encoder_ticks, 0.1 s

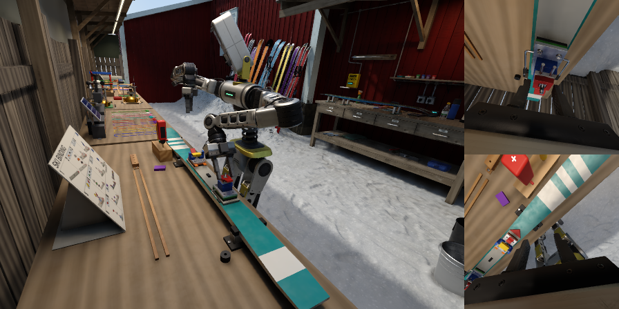R joints 106 46 -80 133 -67 98 121, 284 -138 293, 0 0 -100, -52 -86 0, 49. L joints 95 73 -113 131 -119 106 149, 314 393 148, 0 58 -82, -100 0 0, 43. Torso joints 459. Base. Camera 653 1053 515, -45 -82 -36, -89 46 6
3251,2567,1136,3556,1281,3162,3420,49,3127,2878,768,3540,696,3257,3743,43,459,0,0,2048

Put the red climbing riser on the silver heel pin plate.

3251,2567,1136,3556,1281,3162,3420,49,3127,2879,768,3540,696,3257,3743,48,458,0,0,2048
